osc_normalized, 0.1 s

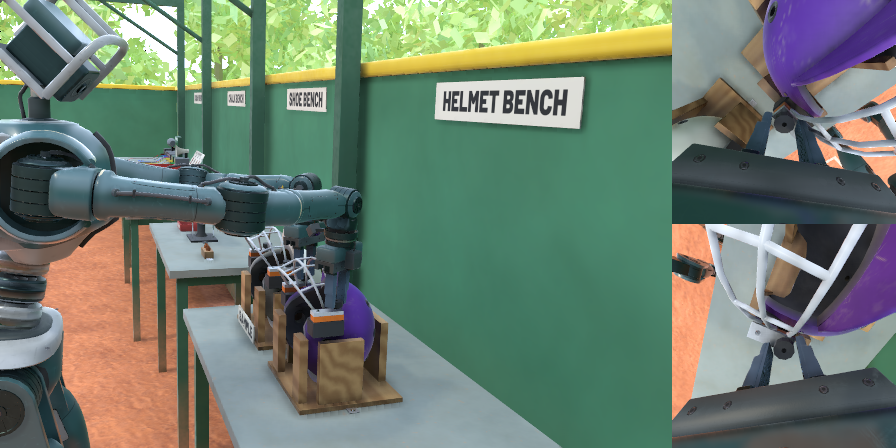R 593 -94 238, -3 5 -100, 79 62 1, 33. L 591 133 240, 1 0 -100, -81 -59 -1, 33. Base. Camera 148 -1361 640, 32 93 -18, 95 -32 3

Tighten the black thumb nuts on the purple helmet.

[0.007, -0.003, -0.001, -0.019, -0.008, 0.037, 0.40, 0.000, 0.000, 0.000, 0.000, 0.000, 0.000, 0.40, 0.000, 0.000, 0.000]
